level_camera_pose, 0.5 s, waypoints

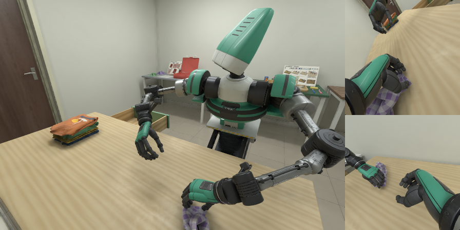R -60 377 526, 59 73 -35, -46 -5 -88, 31, tips 15 24 125, 21 69 125, 4 70 125, -13 70 122, -27 72 110. L 84 487 390, -11 98 14, 81 17 -56, 30, tips 15 -22 123, 21 -67 125, 4 -67 125, -13 -67 121, -28 -69 109. Base. Camera 1286, 0 38 92, 100 1 0
R485594381559573465454495412031t500500500i500500500m500500500r500500500l500500500 L521622348489598514581517444030t500500500i500500500m500500500r500500500l500500500 B500500500

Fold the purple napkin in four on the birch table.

R485594381559573465454495412032i500501500m500501500r500501500 L521622347488598514581518444012t501488498i499507499m500504499r500506500l500506500
